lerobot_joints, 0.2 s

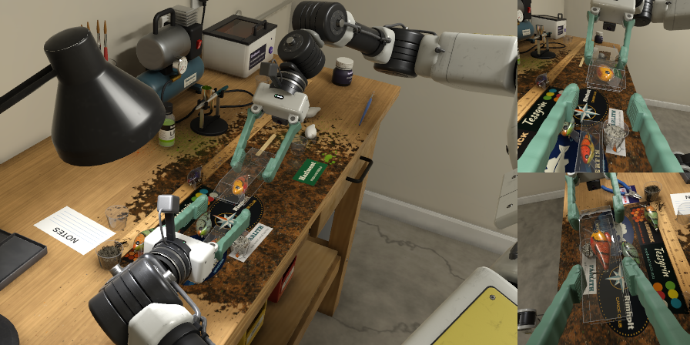R joints 108 22 -61 94 -66 6 -112, 588 67 108, -1 77 -63, 100 1 0, 47. L joints 74 51 -37 92 -56 45 -140, 584 194 87, 2 -100 -10, -100 -2 0, 63. Torso joints 359. Camera 244 898 671, 31 -78 -54, -90 -42 9
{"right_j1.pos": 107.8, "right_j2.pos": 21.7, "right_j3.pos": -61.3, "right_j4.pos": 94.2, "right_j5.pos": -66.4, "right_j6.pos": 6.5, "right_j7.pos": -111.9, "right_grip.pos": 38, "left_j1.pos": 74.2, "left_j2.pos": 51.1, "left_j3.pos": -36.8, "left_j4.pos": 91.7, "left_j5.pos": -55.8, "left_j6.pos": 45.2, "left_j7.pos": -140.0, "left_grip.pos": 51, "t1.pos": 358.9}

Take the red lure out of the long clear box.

{"right_j1.pos": 107.7, "right_j2.pos": 21.6, "right_j3.pos": -61.3, "right_j4.pos": 94.2, "right_j5.pos": -66.4, "right_j6.pos": 6.5, "right_j7.pos": -111.9, "right_grip.pos": 33, "left_j1.pos": 74.2, "left_j2.pos": 51.9, "left_j3.pos": -36.7, "left_j4.pos": 91.0, "left_j5.pos": -56.0, "left_j6.pos": 46.7, "left_j7.pos": -140.5, "left_grip.pos": 51, "t1.pos": 358.9}
